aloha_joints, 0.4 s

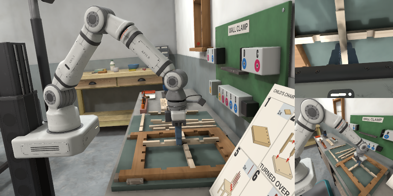R joints 21 37 98 0 45 -24, 580 -204 49, 0 0 -100, 4 -100 0, 14. Torso joints 400. Camera 548 -1002 383, -9 97 -21, 99 7 -8
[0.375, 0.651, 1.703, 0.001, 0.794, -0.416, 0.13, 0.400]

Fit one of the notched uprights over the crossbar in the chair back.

[0.375, 0.682, 1.707, 0.001, 0.757, -0.418, 0.00, 0.399]
